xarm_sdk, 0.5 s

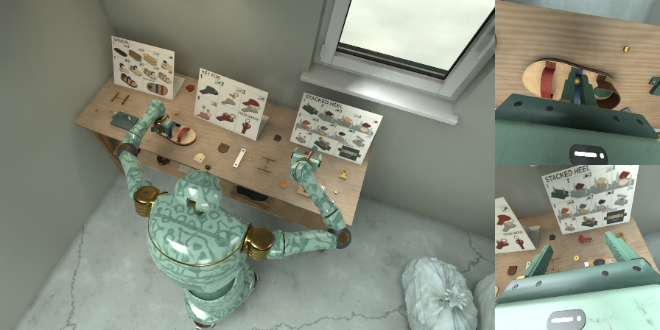R 565 -303 328, 82 0 -58, 1 -100 1, 99. L 566 489 94, -2 0 -100, 13 99 0, 11. Base. Camera -231 -326 1589, 45 18 -88, 36 -93 -1
right.set_servo_cartesian([564.9, -302.6, 328.2, 179.4, -54.8, 0.8])
right.set_gripper_position(765)
left.set_servo_cartesian([565.6, 489.4, 93.8, 179.9, -1.1, 172.8])
left.set_gripper_position(83)
base.move(0.0, 0.0, 0.0)

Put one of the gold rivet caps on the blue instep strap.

right.set_servo_cartesian([565.0, -302.7, 328.1, 179.4, -54.8, 0.9])
left.set_servo_cartesian([571.0, 489.1, 49.7, 180.4, -1.0, 173.5])
left.set_gripper_position(4)
